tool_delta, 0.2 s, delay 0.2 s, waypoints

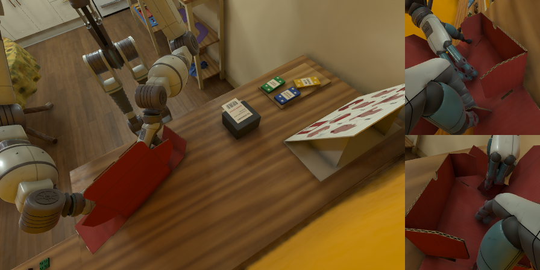R -377 674 154, 4 100 -4, 80 -1 61, 119, tips 20 -22 147, 29 138 148, 6 138 147. L -238 644 288, 30 92 -24, 59 1 81, 0, tips 18 -48 152, 25 -65 155, 9 -55 78. Base. Camera 688, -10 85 52, 99 11 0

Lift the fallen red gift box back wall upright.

R502499524502501500499t501516505i500491503m499497502 L503499510499501501500t509483494i503517493m500500500 B500500500
